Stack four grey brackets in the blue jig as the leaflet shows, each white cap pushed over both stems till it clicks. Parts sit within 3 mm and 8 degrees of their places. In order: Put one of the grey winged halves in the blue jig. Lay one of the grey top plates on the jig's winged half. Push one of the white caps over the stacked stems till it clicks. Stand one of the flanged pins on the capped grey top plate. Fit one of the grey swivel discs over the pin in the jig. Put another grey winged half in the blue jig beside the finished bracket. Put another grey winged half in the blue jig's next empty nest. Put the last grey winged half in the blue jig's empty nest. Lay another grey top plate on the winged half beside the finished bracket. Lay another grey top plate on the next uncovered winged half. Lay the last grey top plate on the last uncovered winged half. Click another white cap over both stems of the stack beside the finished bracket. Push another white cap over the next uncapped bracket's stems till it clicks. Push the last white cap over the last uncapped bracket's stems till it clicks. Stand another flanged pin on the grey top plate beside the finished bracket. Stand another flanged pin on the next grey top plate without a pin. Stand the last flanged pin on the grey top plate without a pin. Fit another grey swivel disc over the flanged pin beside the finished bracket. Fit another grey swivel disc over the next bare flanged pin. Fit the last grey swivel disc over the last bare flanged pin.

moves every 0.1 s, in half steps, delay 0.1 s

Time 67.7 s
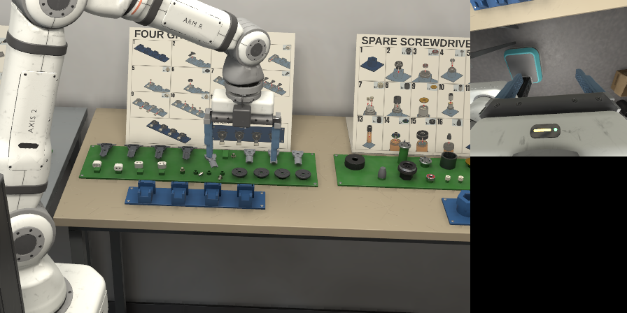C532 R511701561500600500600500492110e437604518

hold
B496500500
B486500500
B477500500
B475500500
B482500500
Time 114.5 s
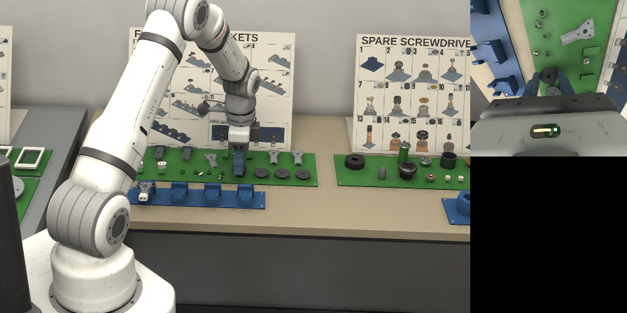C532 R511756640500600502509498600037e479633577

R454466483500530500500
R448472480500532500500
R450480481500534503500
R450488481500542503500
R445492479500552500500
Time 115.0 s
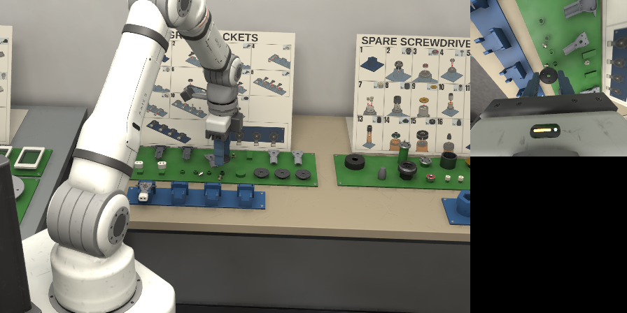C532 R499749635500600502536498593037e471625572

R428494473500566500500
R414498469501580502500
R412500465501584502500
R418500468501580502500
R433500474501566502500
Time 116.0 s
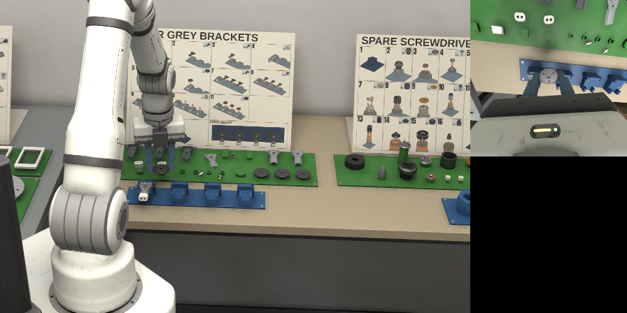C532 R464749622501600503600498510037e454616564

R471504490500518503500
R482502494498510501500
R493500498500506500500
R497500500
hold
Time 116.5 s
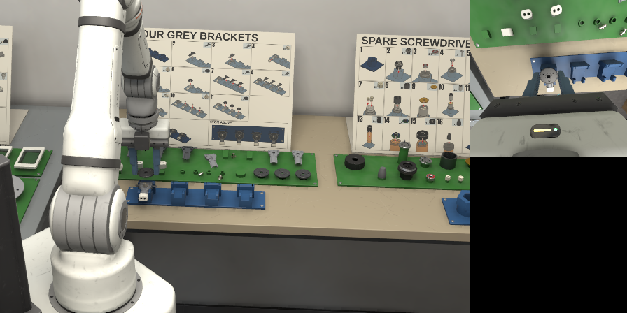C532 R458749620501600503600499497037e452615563

hold
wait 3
R499504493
R500510484
R500514480498502501500
R500514480
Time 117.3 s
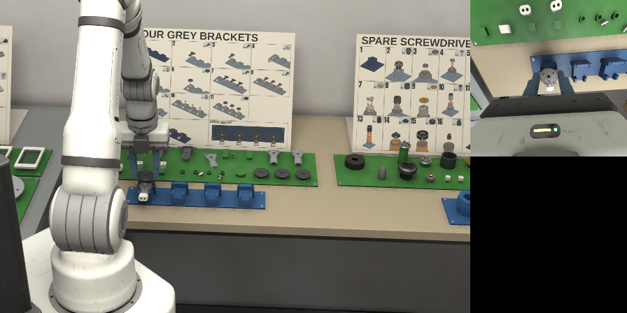C532 R458752617500600502600500496037e452615564

R500514487
R501514494
R499512498
R498510501
R500506500
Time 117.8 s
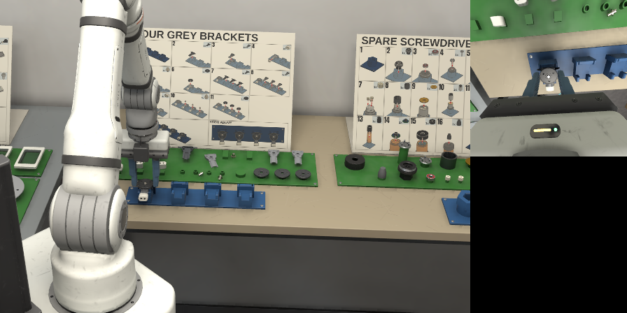C532 R458755616500600502600500496037e452617565

hold
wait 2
R500500500499500498510
R500500500499500498509
hold
hold
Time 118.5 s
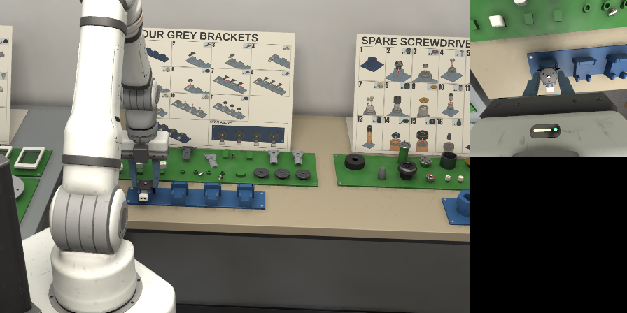C532 R458755616501600502600499496044e452617566

hold
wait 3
R500490500
R498478501500500500484
R496470508
R493472521
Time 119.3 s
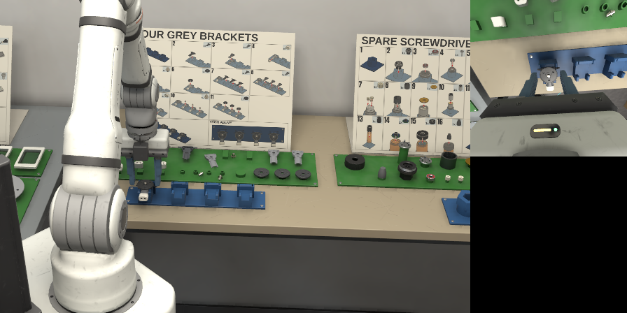C532 R458752616501600502600499496041e451615563

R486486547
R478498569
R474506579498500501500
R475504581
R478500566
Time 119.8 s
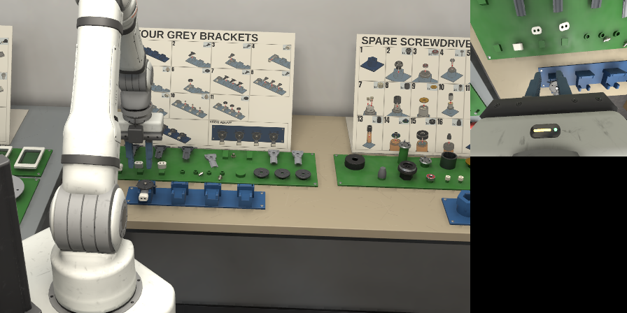C532 R453750632500600501600500496030e449621572

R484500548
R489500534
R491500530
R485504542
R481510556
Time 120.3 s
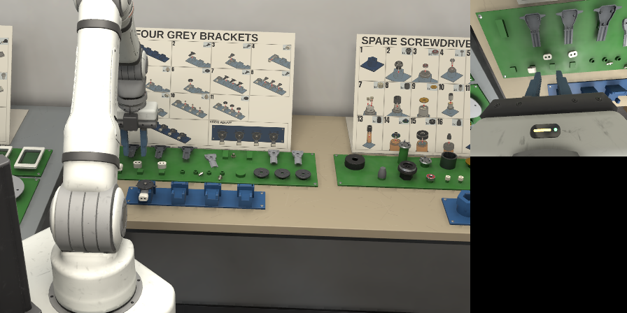C532 R449750644500600501600500496030e447626578

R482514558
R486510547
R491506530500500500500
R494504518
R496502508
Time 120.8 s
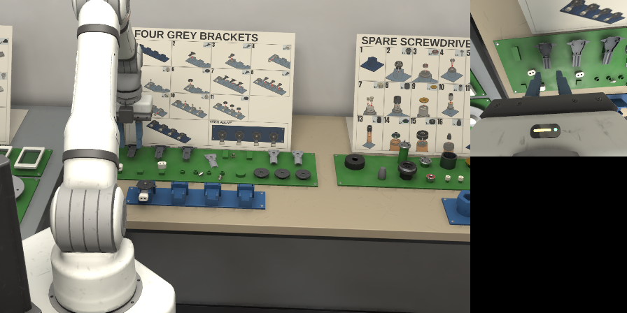C532 R446753655500600501600500496030e445633585

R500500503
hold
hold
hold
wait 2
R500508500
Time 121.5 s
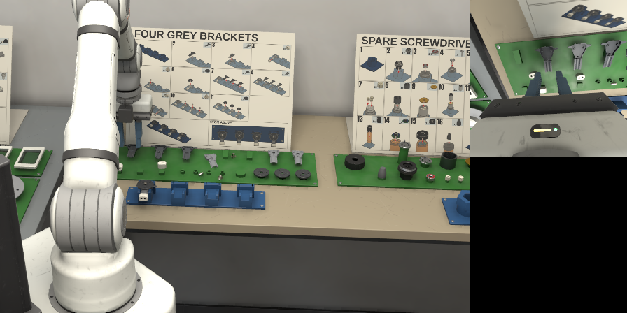C532 R445753656500600501600500496030e446633585

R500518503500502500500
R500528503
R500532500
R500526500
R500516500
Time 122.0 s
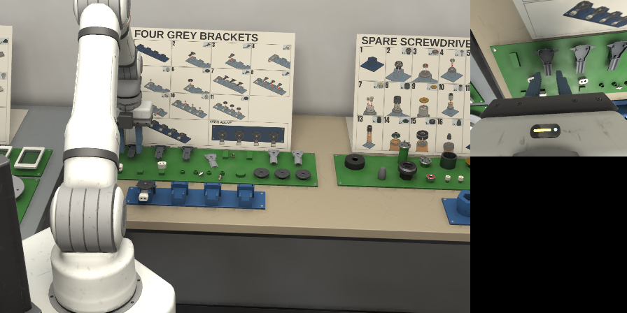C532 R445759656500600501600500495030e445636588

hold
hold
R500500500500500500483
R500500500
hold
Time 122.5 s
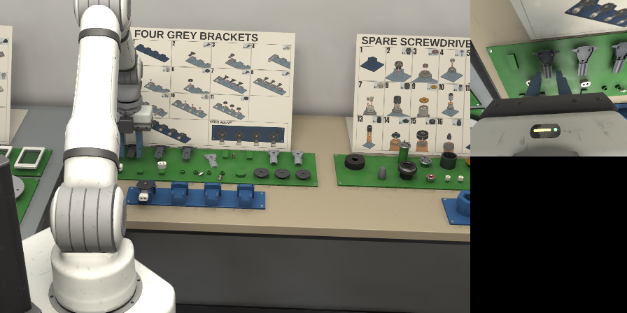C532 R445761656500600501600500495024e445637589

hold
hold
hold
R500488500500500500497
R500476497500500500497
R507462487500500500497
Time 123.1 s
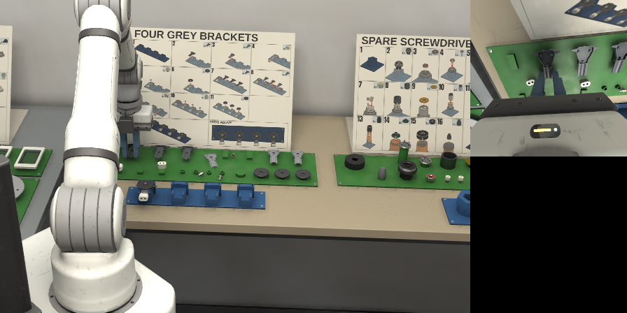C532 R446759657500600501600500495016e446635588

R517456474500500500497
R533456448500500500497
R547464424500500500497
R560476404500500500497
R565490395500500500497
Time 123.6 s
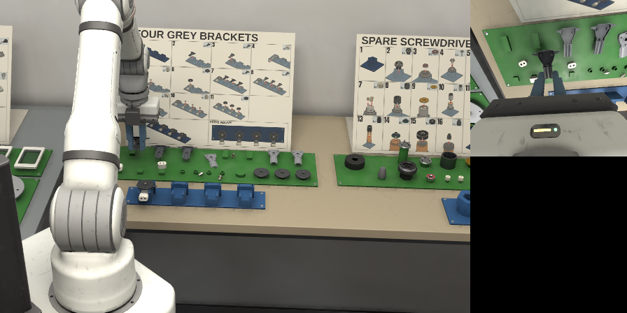C532 R454749644500600501600500495016e450623575

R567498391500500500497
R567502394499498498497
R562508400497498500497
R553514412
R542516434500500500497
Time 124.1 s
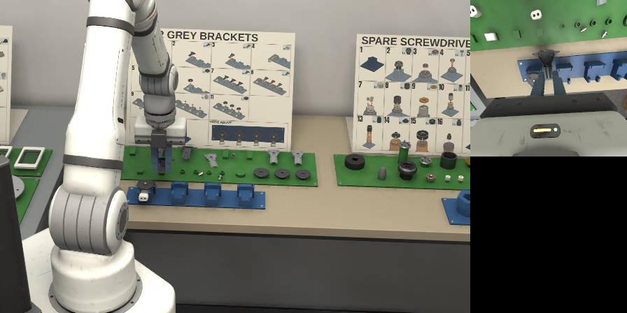C532 R471749616500600501600500496016e458615561

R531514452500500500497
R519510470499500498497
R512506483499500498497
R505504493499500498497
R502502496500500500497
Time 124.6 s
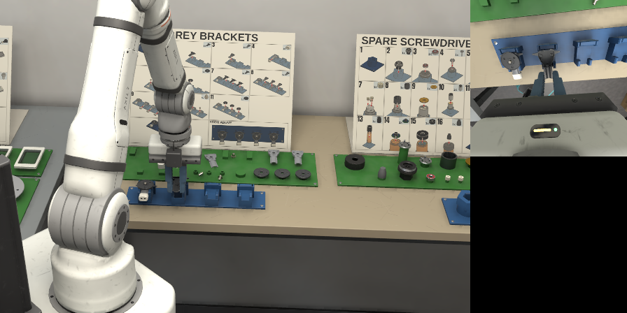C532 R477752606500600501600500496016e461614559

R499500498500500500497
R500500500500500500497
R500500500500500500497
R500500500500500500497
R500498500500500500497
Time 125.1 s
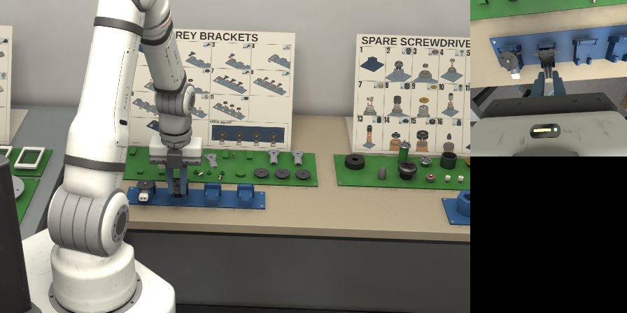C532 R477752606500600501600500496016e461614559

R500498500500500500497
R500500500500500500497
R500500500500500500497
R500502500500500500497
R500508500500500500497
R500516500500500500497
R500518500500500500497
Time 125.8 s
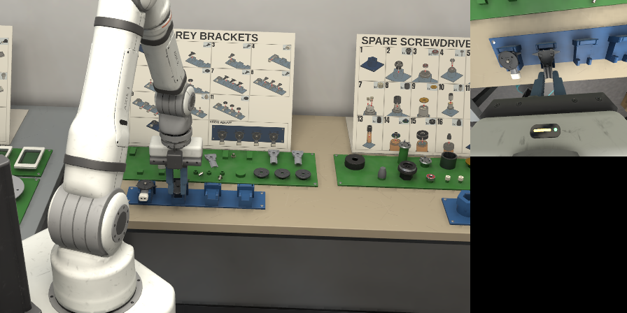C532 R477754606500600501600500496016e462615560

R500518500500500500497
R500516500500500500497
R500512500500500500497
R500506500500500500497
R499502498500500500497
